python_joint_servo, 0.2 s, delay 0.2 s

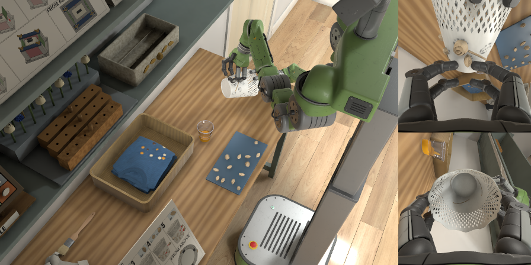R joints 50 -7 34 32 140 -136 -84, 437 -246 161, 57 81 14, -28 3 96, 112, tips 18 -64 147, 18 64 147, -18 64 147, -18 -62 147. L joints -49 34 32 36 30 -134 61, 499 -167 230, 19 27 -94, -84 55 -1, 20, tips 19 18 130, 18 -18 131, -18 -18 130, -18 18 130. Torso joints 831. Base. Camera -22 1138 1606, 28 -55 -78, -87 -49 3
right.servo_j([0.867, -0.128, 0.597, 0.555, 2.449, -2.370, -1.468])
right.gripper.move(0.112)
right.move_thumb(0.018, -0.064, 0.147)
right.move_index(0.018, 0.064, 0.147)
right.move_middle(-0.018, 0.064, 0.147)
right.move_ring(-0.018, -0.062, 0.147)
left.servo_j([-0.861, 0.590, 0.564, 0.620, 0.531, -2.342, 1.071])
left.gripper.move(0.020)
left.move_thumb(0.019, 0.018, 0.130)
left.move_index(0.018, -0.018, 0.131)
left.move_middle(-0.018, -0.018, 0.130)
left.move_ring(-0.018, 0.018, 0.130)
torso.move(0.831)
base.move(0.000, 0.000, 0.000)

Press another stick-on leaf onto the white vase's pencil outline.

right.servo_j([0.867, -0.127, 0.596, 0.554, 2.453, -2.372, -1.467])
right.gripper.move(0.097)
right.move_thumb(0.018, -0.034, 0.150)
right.move_index(0.019, 0.024, 0.148)
right.move_middle(-0.017, 0.025, 0.148)
right.move_ring(-0.017, -0.025, 0.148)
left.servo_j([-0.865, 0.575, 0.594, 0.618, 0.547, -2.370, 1.102])
left.move_thumb(0.019, 0.017, 0.130)
left.move_index(0.018, -0.019, 0.131)
left.move_middle(-0.018, -0.017, 0.130)
left.move_ring(-0.018, 0.017, 0.131)
